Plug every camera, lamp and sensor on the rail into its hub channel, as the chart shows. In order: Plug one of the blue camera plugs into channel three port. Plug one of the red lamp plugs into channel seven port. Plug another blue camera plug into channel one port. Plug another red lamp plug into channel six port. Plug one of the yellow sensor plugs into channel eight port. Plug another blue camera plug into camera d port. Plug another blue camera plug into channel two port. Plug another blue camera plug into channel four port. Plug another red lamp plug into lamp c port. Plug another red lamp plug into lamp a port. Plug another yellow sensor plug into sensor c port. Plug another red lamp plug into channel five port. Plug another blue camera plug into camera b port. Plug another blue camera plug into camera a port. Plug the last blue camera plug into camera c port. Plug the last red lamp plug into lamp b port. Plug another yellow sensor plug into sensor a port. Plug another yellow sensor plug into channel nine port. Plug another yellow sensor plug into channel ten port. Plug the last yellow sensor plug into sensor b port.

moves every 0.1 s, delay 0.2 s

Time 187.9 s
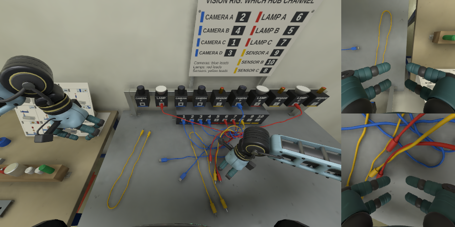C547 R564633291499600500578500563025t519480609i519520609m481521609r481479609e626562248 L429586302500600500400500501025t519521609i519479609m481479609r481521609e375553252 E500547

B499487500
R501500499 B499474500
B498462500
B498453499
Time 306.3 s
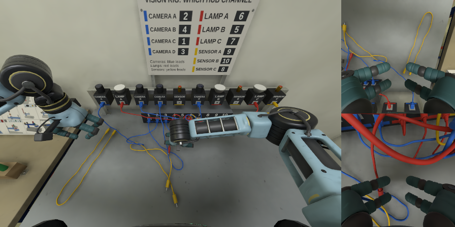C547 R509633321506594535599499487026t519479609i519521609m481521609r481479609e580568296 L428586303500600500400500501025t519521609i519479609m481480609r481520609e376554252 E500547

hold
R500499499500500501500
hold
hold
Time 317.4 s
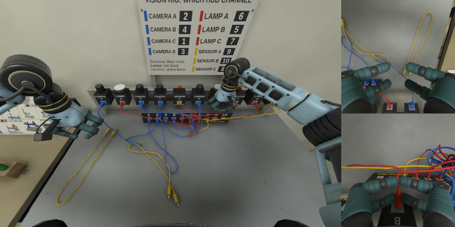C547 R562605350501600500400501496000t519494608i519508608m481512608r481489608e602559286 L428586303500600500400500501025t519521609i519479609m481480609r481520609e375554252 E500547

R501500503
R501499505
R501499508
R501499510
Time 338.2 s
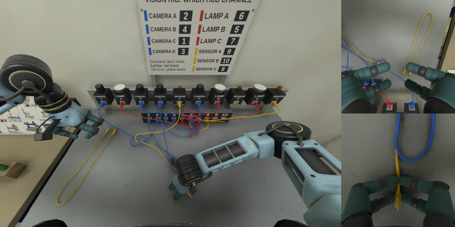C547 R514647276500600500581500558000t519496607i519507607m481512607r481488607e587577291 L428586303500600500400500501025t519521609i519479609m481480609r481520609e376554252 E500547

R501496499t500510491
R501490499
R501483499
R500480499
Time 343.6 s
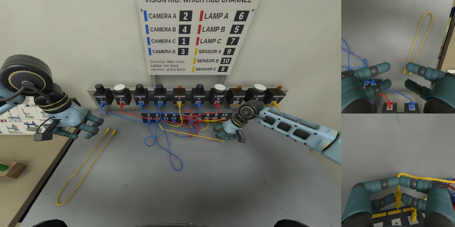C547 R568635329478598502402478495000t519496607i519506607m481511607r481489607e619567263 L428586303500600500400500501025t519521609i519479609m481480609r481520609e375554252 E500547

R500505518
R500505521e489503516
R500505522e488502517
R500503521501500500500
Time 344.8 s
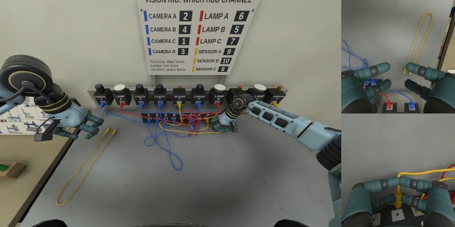C547 R568638344478598503403478494000t519496607i519506607m481511607r481489607e611570274 L428586303500600500400500501025t519521609i519479609m481480609r481520609e375554252 E500547

hold
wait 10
R500500503
R500500507
R499500509
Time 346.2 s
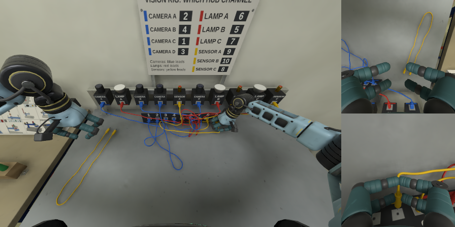C547 R568638345478598503403478495000t519496607i519507607m481511607r481489607e611570274 L428586303500600500400500501025t519521609i519479609m481480609r481520609e375554252 E500547

R500500509
R500500508
R500499507
R500499505
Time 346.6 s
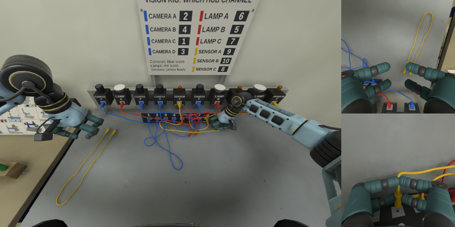C547 R568638348478598502403478494000t519496607i519507607m481511607r481489607e609570277 L428586303500600500400500501025t519521609i519479609m481480609r481520609e375554252 E500547

hold
hold
hold
R501499503
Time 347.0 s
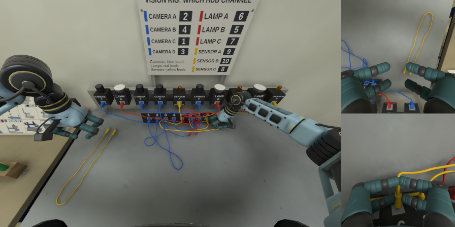C547 R568638349478598503403478495000t519496607i519507607m481511607r481489607e608571278 L428586303500600500400500501025t519521609i519479609m481480609r481520609e375554252 E500547

R501499506
R500499510
R500499512
hold
hold
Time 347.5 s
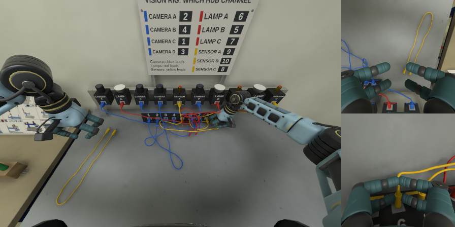C547 R568638352478598503403478494000t519496607i519507607m481511607r481489607e607571280 L428586303500600500400500501025t519521609i519479609m481480609r481520609e375554253 E500547

R500500506r500517486
hold
hold
hold
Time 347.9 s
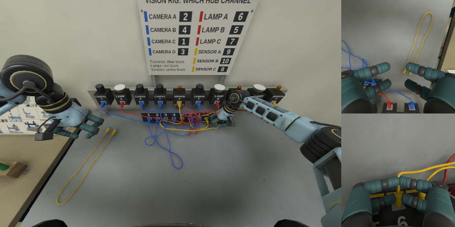C547 R568638353478598503403478494000t519496607i519507607m481511607r481489607e606571281 L428586303500600500400500501025t519521609i519479609m481480609r481520609e375554253 E500547

R501500502t500509492i500485486m500484486r500516487
R501498498t500502496i500492492m500490492r500509492 L499502502
R505490493499500500500t500490501i500506499m500502499r500498499 L494511504500501500500
R508480484499501499500t500487502i500514502m500509502r500491502 L487522506500503500500
R512472464498502496500t500486502i500515502m500509501r500491501 L478538508500505500500
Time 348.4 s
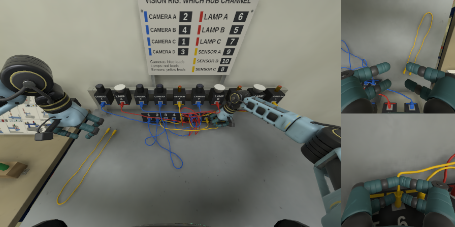C547 R568638352478598503403478494000t519495607i519507607m481512608r481488608e607571279 L428587303500600500400500501025t519521609i519479609m481480609r481520609e375554252 E500547

R514470443497503493500t500486502i500511502r500492502 L470549509501507500500
R512466433497504491500t500493501i500504501m500503501r500497501 L465557511501508501500
R509463433497503491500t500498500 L463560514501508501500
R504458439497502491500t500502500 L462562516501508501500i500501500
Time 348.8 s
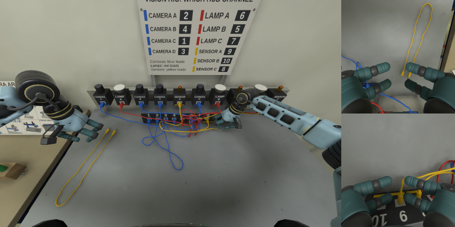C547 R572629338484599503401484498026t519479609i519521609m481520609r481480609e617565267 L420601306501600500400501507025t519521609i519479609m481480609r481520609e374555245 E500547

R501452444497501491500 L463561520501508500500
R499445450498500492500 L471557529501507501500
R499440455498500494500 L482550539502505501500
R498439463 L496538548502503501500
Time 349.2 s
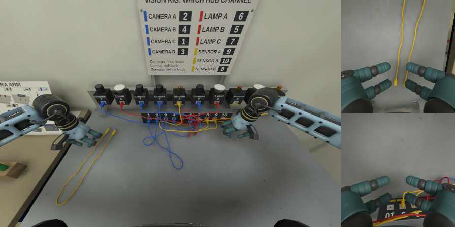C547 R573613317495600502400495501025t519479609i519521609m481521609r481480609e624558255 L407623314501600499401501517025t519521609i519480609m481480609r481520609e374559247 E500547

R498443471 L505527552e519519546
R499455479 L508516543e518514538
R499469486 L507509529
R500483491 L505504515
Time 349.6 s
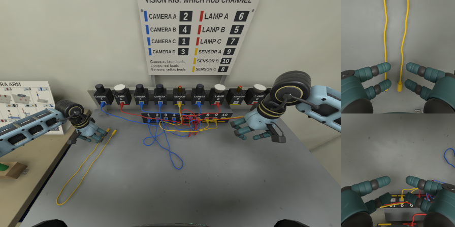C547 R573592305499600502400499501025t519479609i519521609m481521609r481480609e625554251 L405636330501600499402501521024t519521609i519480609m481480609r481520609e380566262 E500547

hold
L501500502
hold
hold
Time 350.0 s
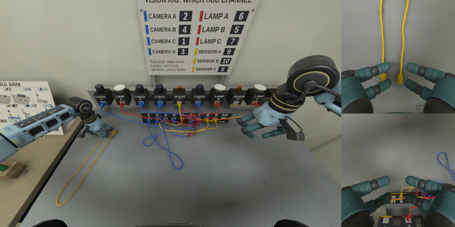C547 R573586303499600500400499501025t519479609i519521609m481521609r481480609e625553251 L406638336500600500402500521024t519521609i519480609m481480609r481520609e382568265 E500547

hold
hold
L498503503500506500500
L496508507500511500500
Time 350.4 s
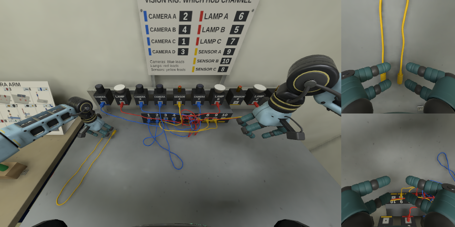C547 R573586303499600500400499501025t519479609i519521609m481521609r481480609e625553251 L406638336500600500402500521024t519521609i519480609m481480609r481520609e382568265 E500547

L495516510500513500500
L495522509500512501500
L496521506500508501500
L498516502
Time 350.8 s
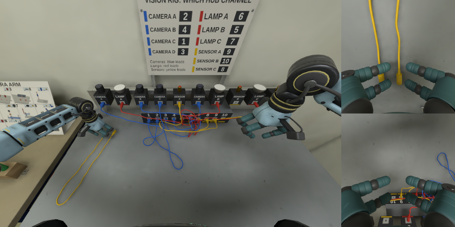C547 R573586303499600500400499501025t519479609i519521609m481521609r481480609e625553251 L404642339500600500405500532024t519521609i519480609m481480609r481520609e384570268 E500547

L500509499
L500504499
hold
Li500499500
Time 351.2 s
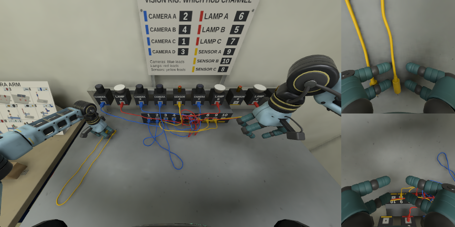C547 R573586303499600500400499501025t519479609i519521609m481521609r481480609e625553251 L404647340500600500407500537024t519520609i519480609m481480609r481520609e385571269 E500547

Lr500501500
Lm500499501r500501501
hold
Lt500495501i500504501m500504501r500496501
hold
Lt500495500i500505500m500504500r500496500
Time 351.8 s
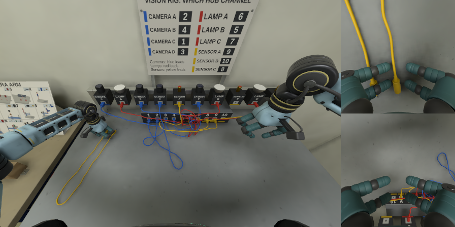C547 R573586303499600500400499501025t519479609i519521609m481521609r481480609e625553252 L404647341499600500407499537023t519519609i519480609m481480609r481520609e385572269 E500547

L500503498t500495500i500505500m500505500r500495500
Lt500495500i500505500r500495500
Lt500495501i500504501m500504501
Lt500496501i500504501m500499501r500501501
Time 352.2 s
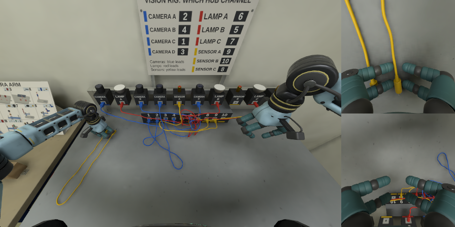C547 R573586303499600500400499501025t519479609i519521609m481521609r481480609e625553251 L404647341499600500407499537009t519512608i519486608m481486608r481514608e385572269 E500547

Lt500495501i500504501
Lt500495500i500505500
Lt500495500i500505500
Lt500499500i500501500m500500501
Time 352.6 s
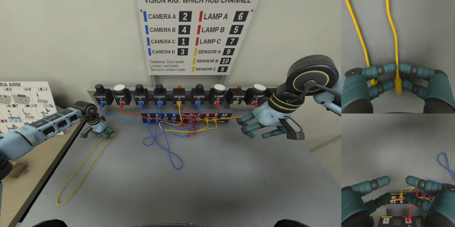C547 R573586303499600500400499501025t519479609i519521609m481521609r481480609e625553251 L404647341499600500407499537000t519507609i519490609m481486609r481514609e385572269 E500547

Lt500495496i500508494m500508495r500492495
Lt500491492i500515488m500515489r500485489
Lt500488488i500519482m500519484r500481484
L500501499t500488490i500518485m500517486r500483486
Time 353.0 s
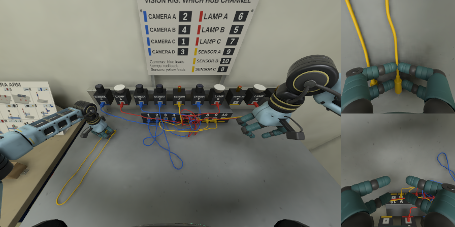C547 R573586303499600500400499501025t519479609i519521609m481521609r481480609e625553251 L404647341499600500407499537000t519506608i519491608m481488608r481512608e385572269 E500547

L500498499
L500493499t500490492
L500486499
L500480499
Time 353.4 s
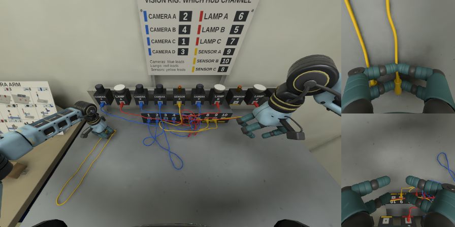C547 R573586303499600500400499501025t519479609i519521609m481521609r481480609e625553251 L404647340499600500407500537000t519504607i519493607m481488607r481511607e385571269 E500547

L500479498
L500482498
L500488499
hold
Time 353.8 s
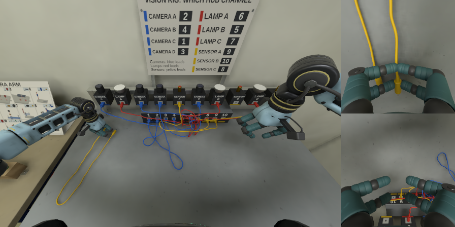C547 R573586303499600500400499501025t519479609i519521609m481521609r481480609e625553251 L404640340499600500407499537000t519504607i519494608m481488607r481511607e384569268 E500547

hold
hold
hold
hold
hold
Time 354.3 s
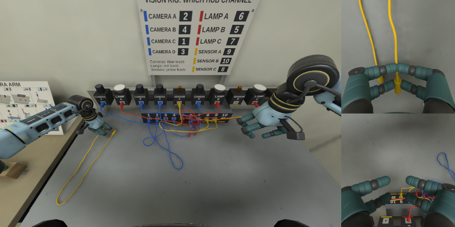C547 R573586303499600500400499501025t519479609i519521609m481521609r481480609e625553251 L404639340499600500407500537000t519504607i519494608m481488607r481511607e384569268 E500547

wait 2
L499497486
L499494471500501500500
L501489451500502499500
L507484438500503499500
L522477438500507499500
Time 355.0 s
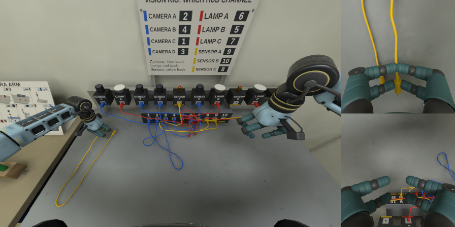C547 R573586303499600500400499501025t519479609i519521609m481521609r481480609e625553251 L404638334499600500407499538000t519504607i519494608m481488607r481511607e380566260 E500547

L538471446499512499500
L552468458499515500500
L560467465499517500500
L565470470499517500500
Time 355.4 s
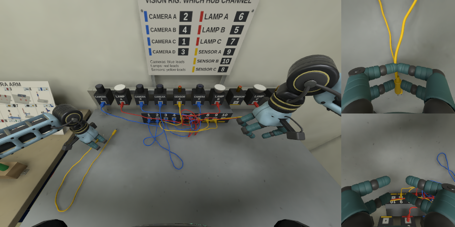C547 R573586303499600500400499501025t519479609i519521609m481521609r481480609e625553252 L412630314500600501411499547000t519504607i519494608m481488607r481511607e375560249 E500547

L567474471498517499500e509504529
L570482474498516499500e515510541
L573490476499515499500m500517486
L575497479499515499500
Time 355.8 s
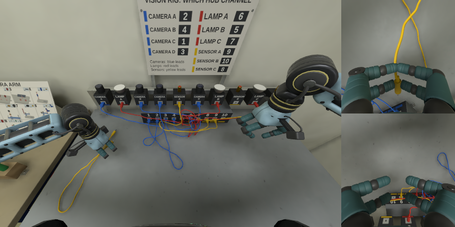C547 R573586303499600500400499501025t519479609i519521609m481521609r481480609e625553251 L435619303500600501423499563000t519504607i519494608m481488607r481511607e377562257 E500547

R500500499 L576500480500514499500
L576501480500514499500
L576501480500513499500
L576502480500513499500e569513551
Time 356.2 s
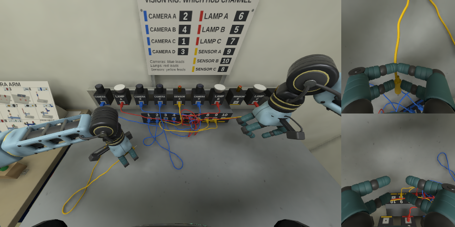C547 R573586303499600500400499501025t519479609i519521609m481521609r481480609e625553251 L462618296500600500435499576000t519504607i519494608m481488607r481511607e391569277 E500547

L575502480500513499500e572510543
L571502481500513499500
L564501483500512499500
L548501486500509499500
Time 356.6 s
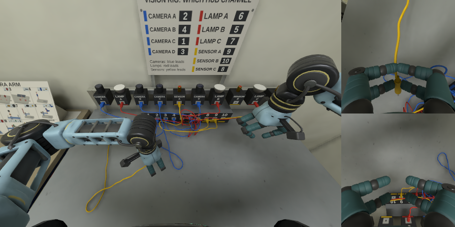C547 R572586303499600500400499501025t519479609i519521609m481521609r481480609e625553251 L488619289499600500448500586000t519504607i519494608m481488608r481511607e416574294 E500547

L532500490500506499500
L516500494
hold
hold
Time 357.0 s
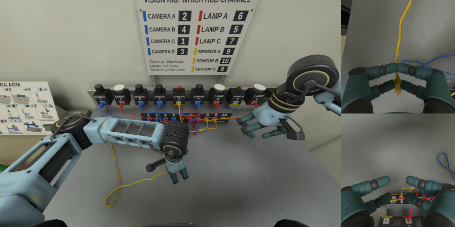C547 R572587303499600500400499501025t519479609i519521609m481521609r481480609e624553251 L504620285499600500457500591000t519504607i519494608m481488608r481511607e431575297 E500547

hold
L500499499500500499500
hold
B500499500
